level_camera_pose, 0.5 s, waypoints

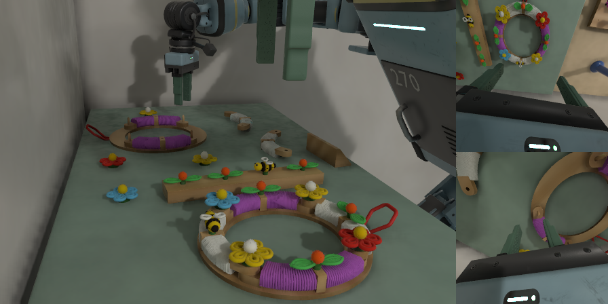R -115 228 1068, -1 100 1, -31 0 -95, 45. L 54 49 435, 0 100 0, 14 0 -99, 110. Base. Camera 305, 1 33 94, 100 -2 0
R471557517499600501469500405045 L513512359500600500514500401110 B500500500

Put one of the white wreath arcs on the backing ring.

R501557521499600500414499449045 B499500500
